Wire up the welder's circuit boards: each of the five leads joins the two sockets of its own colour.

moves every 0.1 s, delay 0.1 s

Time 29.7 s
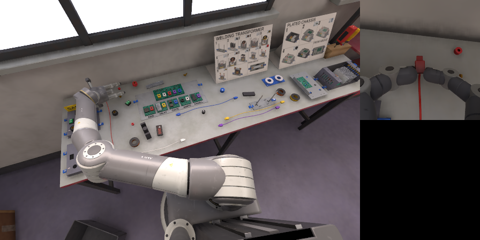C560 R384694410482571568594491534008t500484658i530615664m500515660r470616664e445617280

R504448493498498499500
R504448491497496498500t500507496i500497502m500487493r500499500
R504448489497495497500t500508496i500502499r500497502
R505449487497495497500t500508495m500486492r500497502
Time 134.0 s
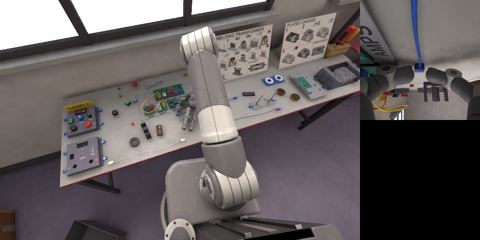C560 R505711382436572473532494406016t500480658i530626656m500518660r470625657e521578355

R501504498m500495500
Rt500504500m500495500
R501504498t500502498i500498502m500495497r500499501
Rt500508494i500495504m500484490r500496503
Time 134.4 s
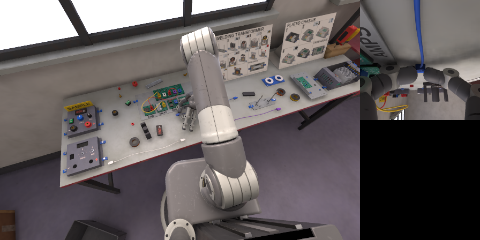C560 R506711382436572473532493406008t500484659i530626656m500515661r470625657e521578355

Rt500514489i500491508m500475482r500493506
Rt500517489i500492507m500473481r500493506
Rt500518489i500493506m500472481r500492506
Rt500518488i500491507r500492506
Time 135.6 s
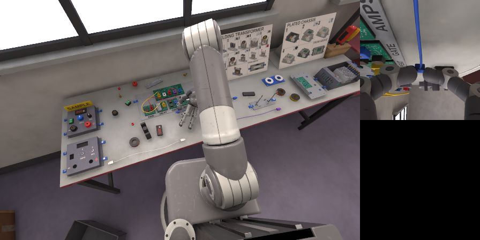C560 R506699382434571476527492404007t500484659i530615665m500514660r470601674e523567350

R501473500486515495500t500515490i500492505m500477485
R501472499484517495500t500517489i500492505m500475483
R501471499483519495500t500518488i500492505m500472481
R502471499482520494500i500492504r500499500
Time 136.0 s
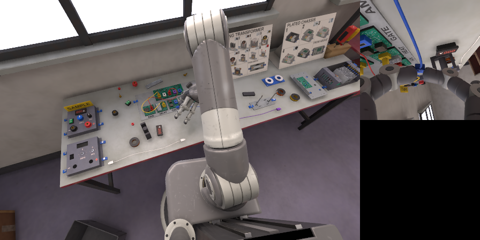C560 R507686381434571476501469405007t500484659i530606671m500514660r470598676e524558343

R502472499481520494500t500518487
R501473499480521494500i500496502r500499500
R502474499480521494500i500496502r500498501e500487487
R502474499481520494500
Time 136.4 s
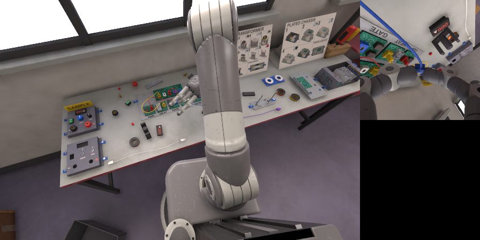C560 R507674381433571477468445423007t500484659i530598675m500514660r470596676e524550337

R501475500481520494500
R502476500480521495500
R503476502480521495500
R503477504480520494500
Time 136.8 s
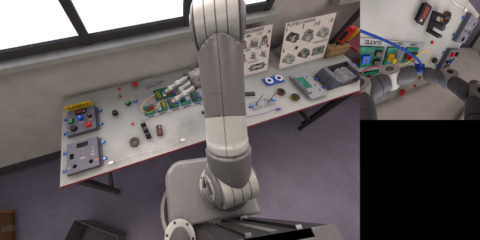C560 R508662381432570478442431457007t500484659i530596676m500514660r470595677e526544331

R502481510480520494500
R502487516481521494500
R502497521481521495500
R501505522480520495500
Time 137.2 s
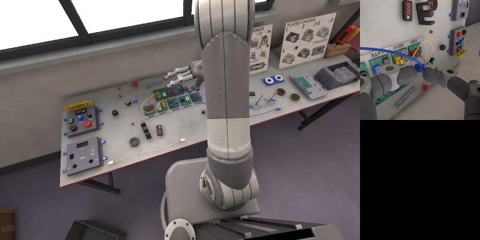C560 R509655386432570479428431499007t500484659i530596676m500514660r470595677e528545331

R500509523480520494500
R499510523480521494500
R499511523481521495500
R500513524481521495500
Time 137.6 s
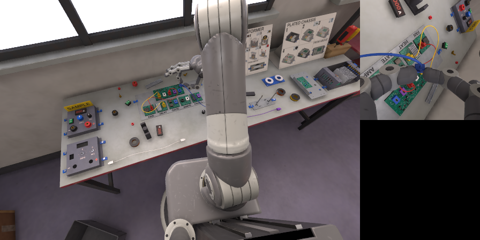C560 R509659397432570478429444543007t500484659i530596676m500514660r470595677e529552339

R500514525481521494500
R499514525481521494500
R498515524481520495500
R499516524482519495500
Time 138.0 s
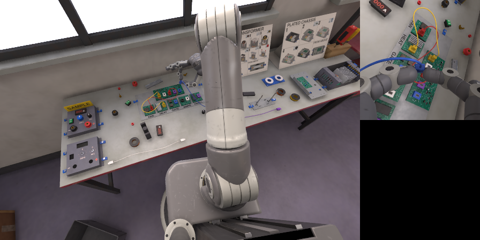C560 R509665408431569479444468577007t500484659i530596676m500514660r470595677e530562347

R499517522484517496500
R499518520486516496500
R499521520489513497500
R498526521493509498500
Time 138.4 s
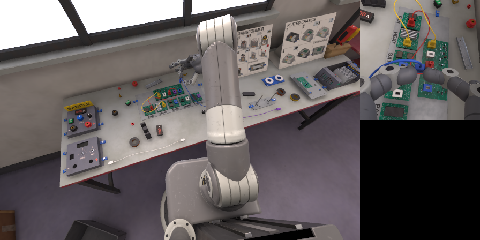C560 R508673418431569479465492593007t500484659i530596676m500514660r470595677e532573354

R499534522496505499500
R499539520
R499538514
R499533508
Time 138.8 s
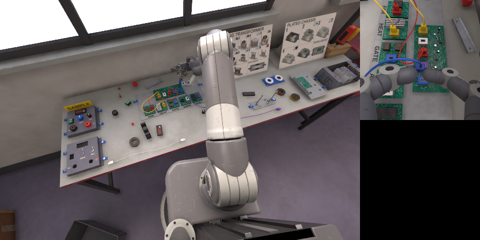C560 R507689426430568479470499595007t500484659i530596676m500514660r470595677e535589361

R499524503
R499517501t500517488i500498500m500474483r500499500
R500509500t500516489m500477485
Rt500512491i500496502m500482489r500497501
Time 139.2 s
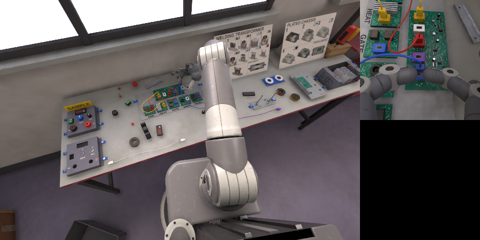C560 R507699428430568479470498595007t500484659i530594676m500514660r470594677e535596363

Rt500509494m500487493r500497501
Ri500499501r500499500
Ri500501499r500501500
R500502501
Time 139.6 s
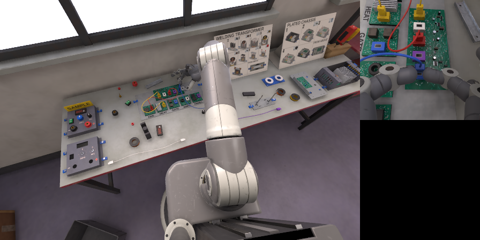C560 R507699428430569480470498595007t500484659i530592678m500514661r470592677e535595363

R500507501500499499500
R500508500499499500500i500502499r500501499
R500505500
R501503500500500500500
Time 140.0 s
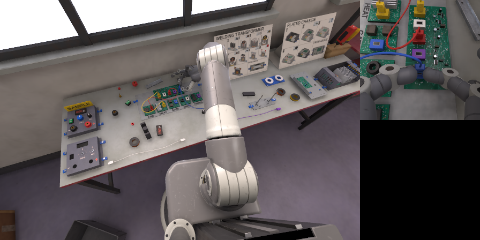C560 R507701428430568478469499595007t500484659i530593677m500514661r470593677e536598364

R500503499
R499503499
hold
Rt500511493m500483490
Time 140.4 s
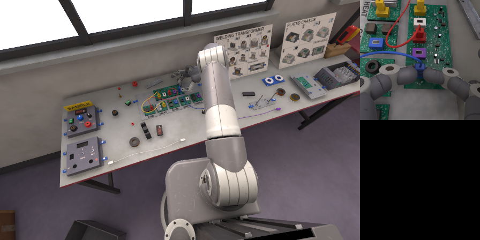C560 R507702428430569479469499595007t500484658i530594676m500514661r470594676e535599364

Rt500513492m500481488
Rt500515490i500501500m500477485
R499503500t500521485i500502499m500468476r500502500
R499504500t500524482i500501500m500464471r500501500
R498505500
R498506500
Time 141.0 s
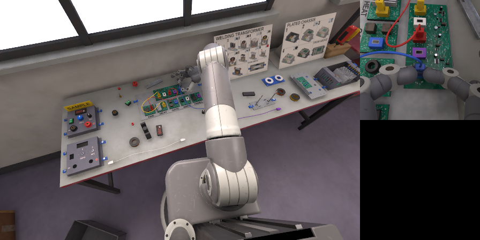C560 R507702428430569479469498595007t500484658i530596676m500514661r470596676e535599364

R498506500i500499500r500499500
R498507500
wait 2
R498507499
R498508499
hold
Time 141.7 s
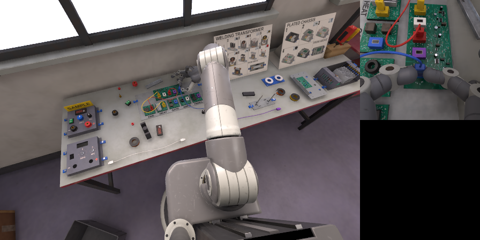C560 R507703429430569479469498595008t500484658i530595676m500515660r470594676e535599365

R498509499
hold
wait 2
R497508499
hold
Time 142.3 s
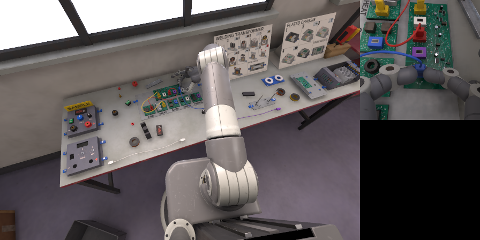C560 R507703429430569479469498595008t500484658i530595676m500515660r470594676e535600365

R497509499
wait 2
R497510499
hold
R497510499
R497508499
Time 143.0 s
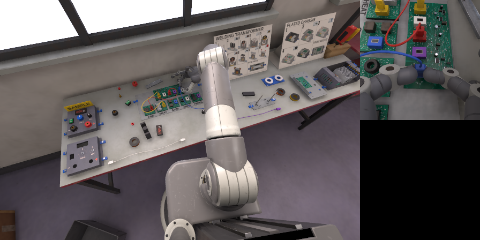C560 R507704428431569479469498595007t500484658i530595676m500515660r470594676e535600365

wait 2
R497506499
hold
R497507499
R496508499
hold
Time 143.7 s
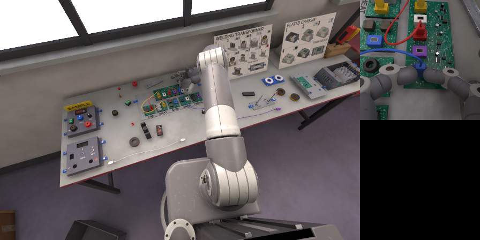C560 R507705428430569479469498595007t500484658i530595676m500515660r470594676e535601365

hold
R498504500t500513492m500479487
R499501500t500501500m500499500
R499501500t500498500m500501500
Rt500497500m500503500
